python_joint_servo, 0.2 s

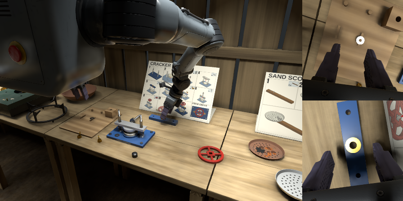R joints 78 20 -122 61 -36 20 -126, 574 -115 51, 2 37 -93, 100 -5 0, 66. L joints 83 62 -111 124 -60 -33 -28, 402 287 153, 29 3 -96, 11 -99 1, 42. Torso joints 765. Base. Camera -368 -486 595, 82 40 -42, 43 -90 -2
right.servo_j([1.367, 0.343, -2.128, 1.068, -0.623, 0.349, -2.200])
right.gripper.move(0.066)
left.servo_j([1.454, 1.079, -1.945, 2.167, -1.047, -0.574, -0.484])
left.gripper.move(0.042)
torso.move(0.765)
base.move(0.000, 0.000, 0.000)

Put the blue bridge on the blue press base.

right.servo_j([1.345, 0.327, -2.127, 1.043, -0.607, 0.339, -2.197])
right.gripper.move(0.056)
left.servo_j([1.454, 1.080, -1.945, 2.168, -1.047, -0.574, -0.485])
